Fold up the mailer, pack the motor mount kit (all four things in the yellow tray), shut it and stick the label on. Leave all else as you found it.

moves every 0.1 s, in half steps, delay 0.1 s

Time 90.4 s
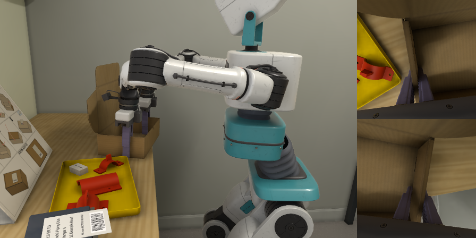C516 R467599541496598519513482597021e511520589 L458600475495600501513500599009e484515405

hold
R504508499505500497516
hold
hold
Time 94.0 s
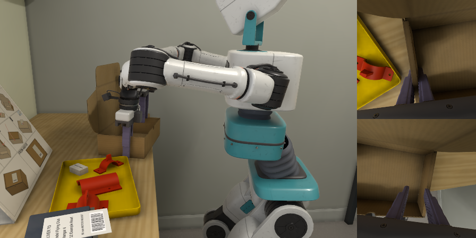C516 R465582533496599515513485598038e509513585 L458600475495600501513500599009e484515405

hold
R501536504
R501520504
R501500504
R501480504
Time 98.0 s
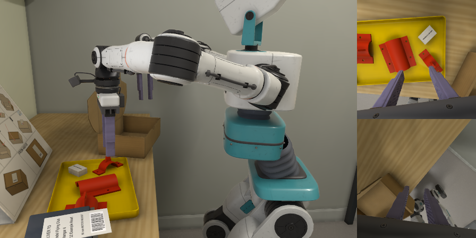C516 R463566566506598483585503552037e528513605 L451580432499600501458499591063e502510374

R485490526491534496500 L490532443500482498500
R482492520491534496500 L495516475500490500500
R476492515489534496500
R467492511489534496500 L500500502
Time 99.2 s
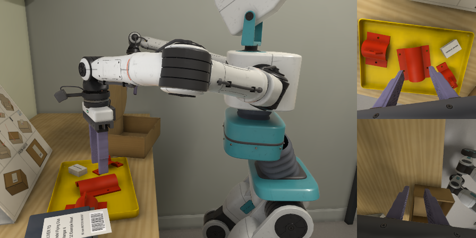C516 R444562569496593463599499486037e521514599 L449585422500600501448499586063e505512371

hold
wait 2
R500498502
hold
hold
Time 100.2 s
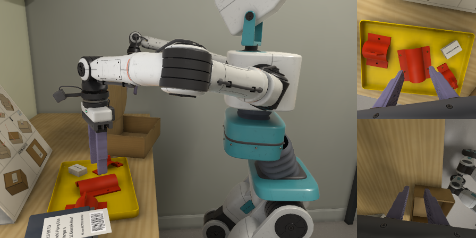C516 R444561570496593463599499486037e521513599 L448586420500600501448499586063e505513371

L497564496
L500562500
L500544500500502500500
L500522500
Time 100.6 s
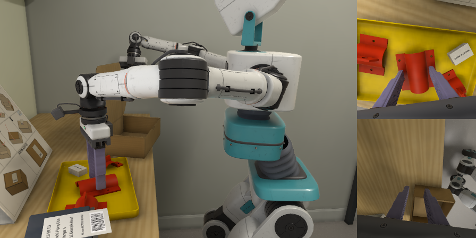C516 R444561570496593463599499486037e521513599 L448598420500600501449500586063e503517371

hold
hold
L500502500500500500494
hold
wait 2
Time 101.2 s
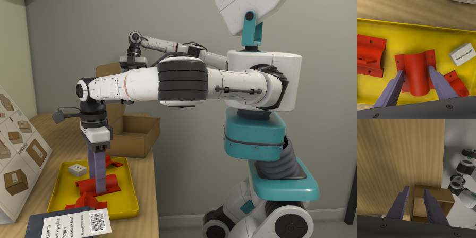C516 R444561570496593463599499486037e521513599 L448598420500600500449500586062e503517371

L500502500500500500494
hold
L500502500502500500494
hold
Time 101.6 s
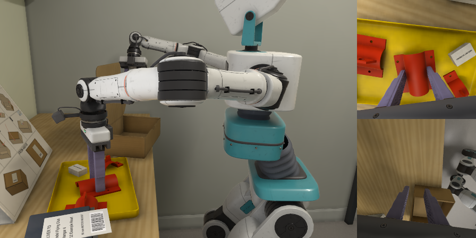C516 R444561570496593463599499486037e521513599 L448598420500600500449500586052e503518371

L500502500500500500494
hold
hold
L500472498
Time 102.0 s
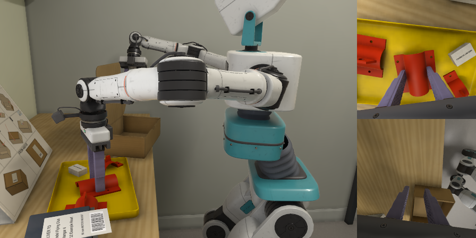C516 R444561570496593463599499486037e521513599 L448598420500600500449500586052e503518371

L500442500e506476499
L500418512500502500500e505466503
L502416530500506500500e493468516
L502440561500514500500e478470533
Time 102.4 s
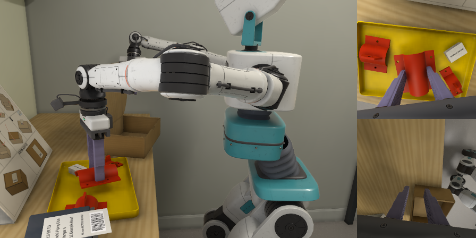C516 R444561570496593463599499486037e521513599 L448585421500600500450500587052e504512372

L503468587500522500500
L504480599500526500500
L504482601500526500500
L506484603502526500500
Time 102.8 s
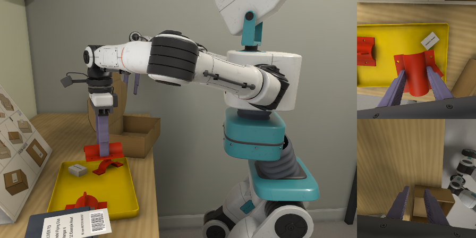C516 R444561570496593463599499486037e521513599 L448578440500600500465500594052e495507384

L506486603502526500500
L508490602502526500500e470486571
L512490602500526502500e474484575
L514490601500526502500e479488576
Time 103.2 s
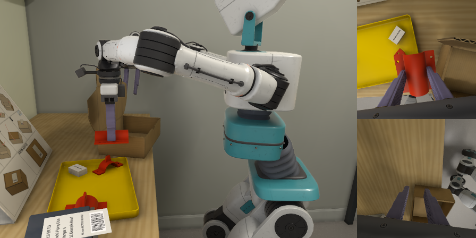C516 R444561570496593463599499486037e521513599 L450575462501600500484500599052e488505400

L514494601502524500500
L514496601502518500500
L514498601500514502500
L512500602500512502500
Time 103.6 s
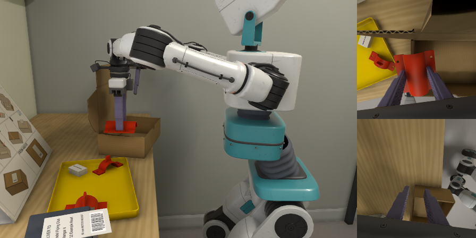C516 R444561570496593463599499486037e521513599 L453574485501600500500500600052e484504419

L512500602502510500500
L514500601502510500500
L514500601500510502500
L514502601500510502500
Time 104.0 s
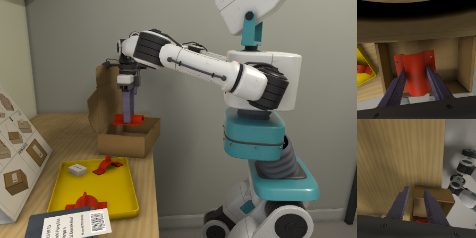C516 R444561570496593463599499486037e521513599 L456574507501600500508500600052e485507440

L513502595502510502500
L508500558
L502500518
hold
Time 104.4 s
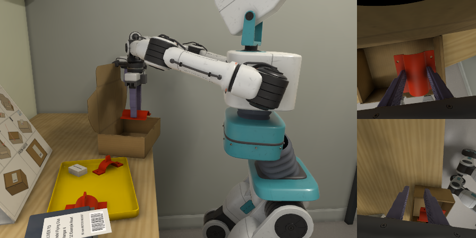C516 R444561570496593463599499486037e521513599 L459574523500600500514500599052e489509454

hold
L500532502
L501566504
L500576502e493532504
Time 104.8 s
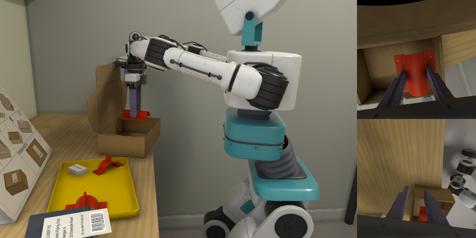C516 R444561570496593463599499486037e521513599 L459579523500600501514499599052e488512453

L500570500e495526503
L502558500
L500548500
L500536500
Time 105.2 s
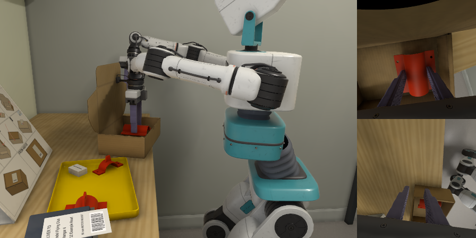C516 R444561570496593463599499486037e521513599 L459593523500600501514499599052e487518454

L500526500
L500512500
hold
hold
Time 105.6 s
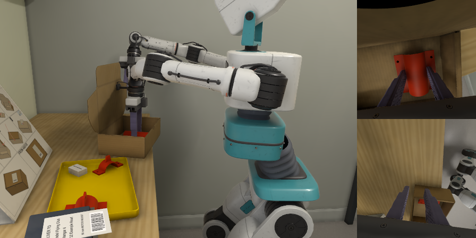C516 R444561570496593463599499486037e521513599 L459598523500600501513499599052e487520454

hold
L500500500
L500500500500500500511
hold
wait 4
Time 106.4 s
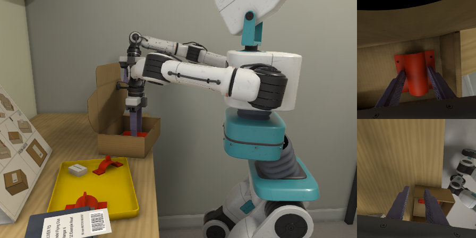C516 R444561570496593463599499486037e521513599 L459598523500600501513499599063e487520454

L500494500
L500456500
L500416498
L499398496
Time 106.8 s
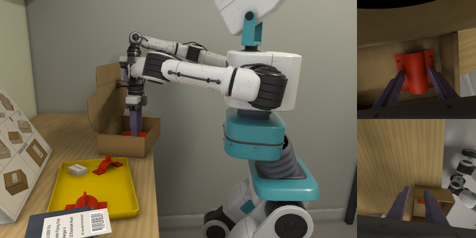C516 R444561570496593463599499486037e521513599 L458592523500600501513499599063e487515453

L500404488500496500500
L499436453500482498500
L497472417500466498500
L496492399500458498500
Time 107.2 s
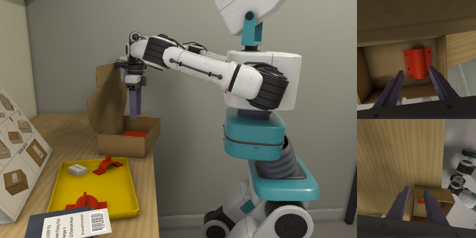C516 R444561570496593463599499486037e521513599 L458575516500600501504499600063e486506443

L497498396500456498500
L497502396498458498500e498482400
L497502396498458498500e506480407
L495502397500458498500
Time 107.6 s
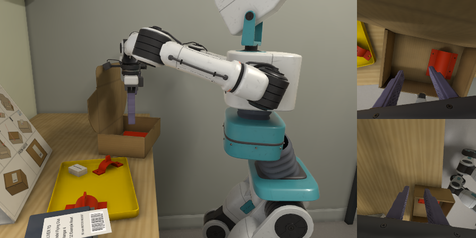C516 R444561570496593463599499486037e521513599 L458574494500600501472499596063e485502420

L493502395500458498500
L491504396498458498500
L490504398498458498500
L490506398498458500500
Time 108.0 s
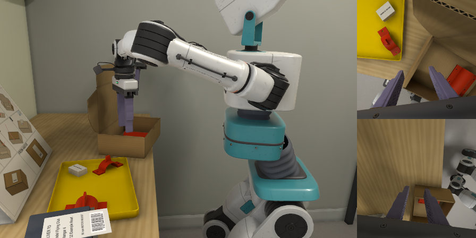C516 R444561570496593463599499486037e521513599 L456575471500600501443499582063e489502401

L488508398500458500500e532502424
L488510398500458498500e535502430
L490508398500458498500
L490510398498458500500
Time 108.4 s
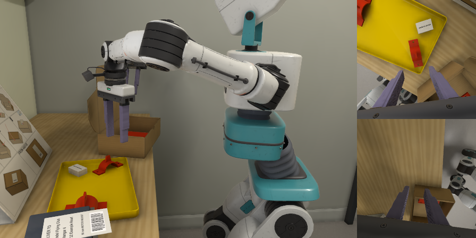C516 R444561570496593463599499486037e521513599 L454577449500600501420499560063e497503384

L490510398498458500500
L492512398498458498500
L494510397500458498500
L492510398500458500500e543514452
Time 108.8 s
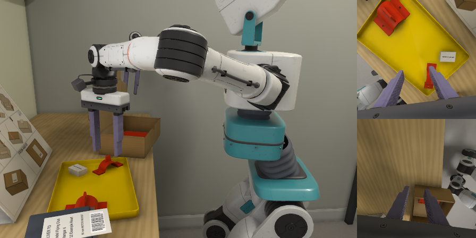C516 R444561570496593463599499486037e521513599 L452579426500600501405500531063e506508371

L492512398498460500500e541514459
L492510398498460500500e538518464
L492512400498458498500e536516468
L493522405498460498500e530516476
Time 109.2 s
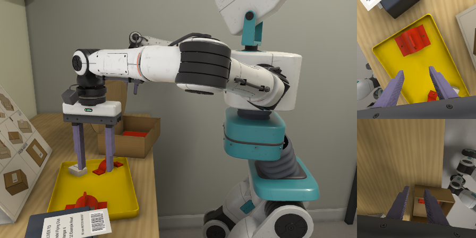C516 R444561570496593463599499486037e521513599 L450581404500600501400500500063e515511363

L494528420498468500500
L495520454500482500500
L499506486500494500500
L500500500
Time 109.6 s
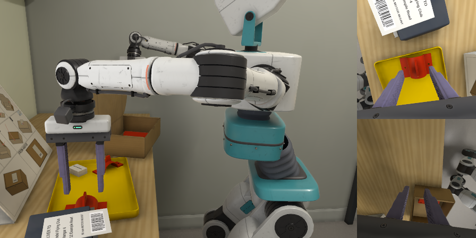C516 R444561570496593463599499486037e521514599 L449586390501600501402501481063e518514360

hold
L500506500
L498534500498500500500
L498562500
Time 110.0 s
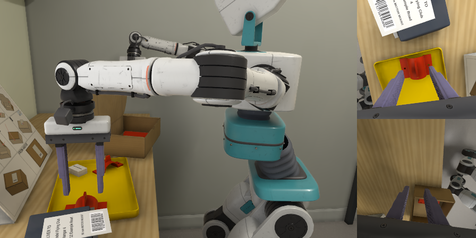C516 R444561570496593463599499486037e521514599 L449587390500600501402500481063e518515360

L500562500498500500500
L500542500
L500520500
hold
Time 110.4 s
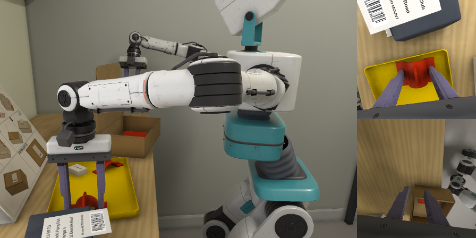C516 R444561570496593463599499486037e521514599 L449598390500600499402500481063e516517360

hold
L500500500500500500494
hold
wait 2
L500500500500500500494
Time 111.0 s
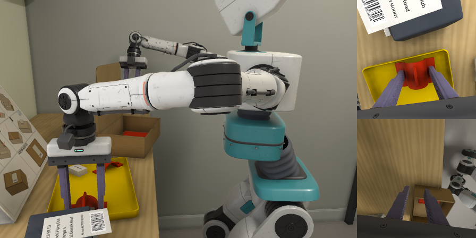C516 R444561570496593463599499486037e521514599 L449598390500600500402500481057e516517360

hold
L500500500500500500494
hold
L500500500500500500494
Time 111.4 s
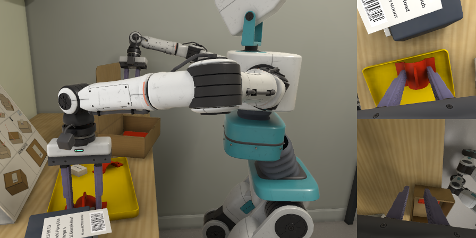C516 R444561570496593463599499486037e521514599 L449598390500600500402500481052e516517360

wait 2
L500470500
L500438502500502500500
L500420512500506500500e503472504
L502420528500514500500
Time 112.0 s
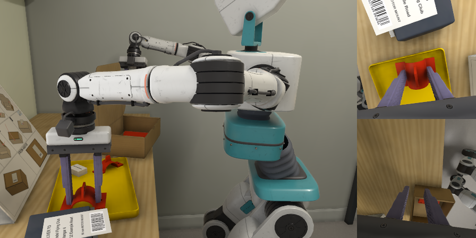C516 R444561570496593463599499486037e521513599 L449587391500600500402500482052e517514360

L502446561500532500500
L502474589500548500500
L502490602498554498500
L503490604500554500500
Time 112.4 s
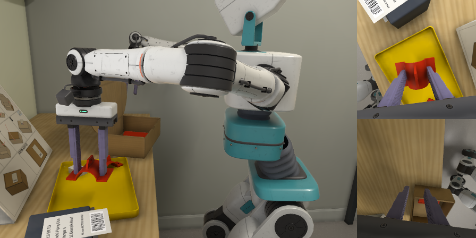C516 R444561570496593463599499486037e521513599 L449579408500600499401500514052e511510366

L503490606502554500500e458478545
L503490604502552500500e457478550
L503488604500554500500e458480553
L503490604500554500500e457488558
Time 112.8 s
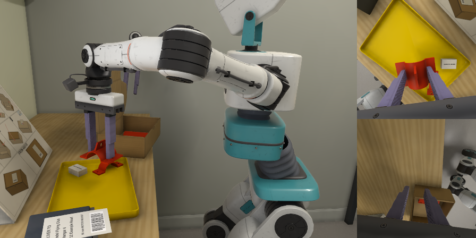C516 R444561570496593463599499486037e521513599 L450577431499600499415500552052e502505377

L502492602502554500500e458488564
L500494602502554500500
L498492602502552500500
L499494604500552500500
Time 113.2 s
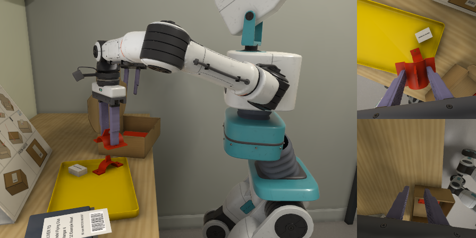C516 R444561570496593463599499486037e521513599 L450576453500600499443501582052e492503392

L499496604500554500500
L498496602500556500500
L498496600502554500500e478500584
L498498600502552502500
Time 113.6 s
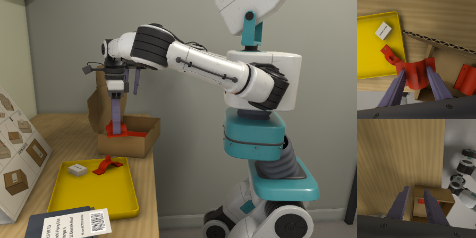C516 R444561570496593463599499486037e521513599 L450575476501600499481501598052e486504411

L494502601500552502500
L493504595500548500500
L495504558500530500500
L500500518
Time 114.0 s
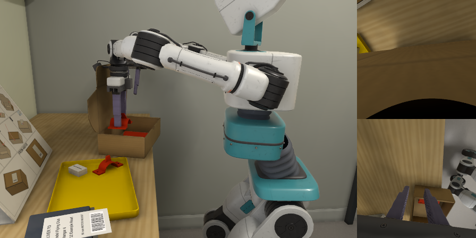C516 R444562570496593463599499486037e521513599 L449575495500600498513502599052e484506429

hold
hold
hold
hold
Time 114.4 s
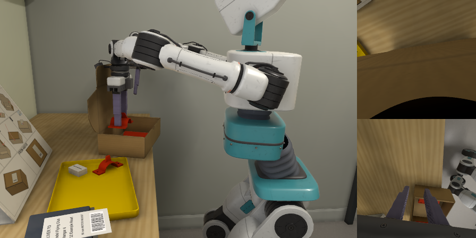C516 R444561570496593463599499486037e521513599 L449575495500600499514501599052e484506429

L500534498
L498566500
L498578500
L500570500
